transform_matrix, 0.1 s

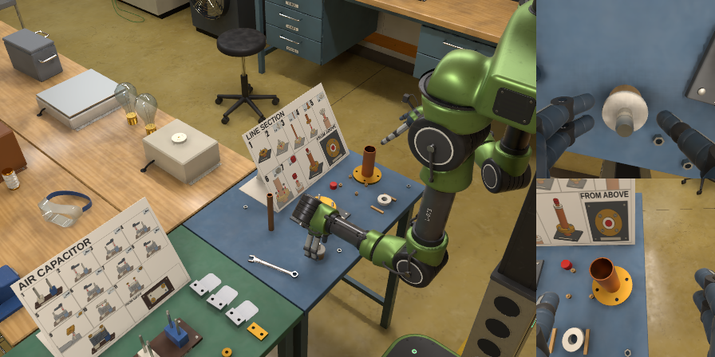R 470 -319 1088, 64 6 -77, 9 -100 0, 126, tips 0 -75 146, 12 74 147, -12 74 147. L 431 149 920, -1 0 -100, 18 -98 0, 60, tips 0 39 145, 12 -38 146, -12 -38 146. Base. Camera -233 1056 2200, 52 -54 -66, -74 -67 -4
right matrix: 0.763 0.086 0.640 0.470 0.065 -0.996 0.056 -0.319 0.643 -0.001 -0.766 1.088; gripper: 0.126; thumb: 0.000 -0.075 0.146; index: 0.012 0.074 0.147; middle: -0.012 0.074 0.147
left matrix: 0.984 0.181 -0.007 0.431 0.181 -0.984 0.001 0.149 -0.007 -0.003 -1.000 0.920; gripper: 0.060; thumb: 0.000 0.039 0.145; index: 0.012 -0.038 0.146; middle: -0.012 -0.038 0.146
base: 0.000 0.000 0.000

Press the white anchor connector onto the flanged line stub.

right matrix: 0.763 0.086 0.640 0.470 0.065 -0.996 0.056 -0.319 0.643 -0.001 -0.766 1.089
left matrix: 0.983 0.181 -0.005 0.431 0.181 -0.983 0.002 0.149 -0.004 -0.003 -1.000 0.919; index: 0.012 -0.037 0.147; middle: -0.012 -0.037 0.147
